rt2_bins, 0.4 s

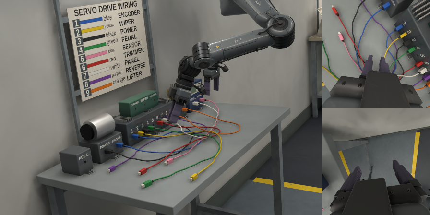R 221 -238 847, 9 -2 -100, -29 -96 -1, 94. L 244 504 930, 37 21 -90, 50 -87 0, 23. Base. Camera -197 2014 1411, 29 -92 -27, -96 -27 -11

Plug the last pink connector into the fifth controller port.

0 128 128 128 128 128 128 0 119 195 122 128 129 186 188 128 128 128
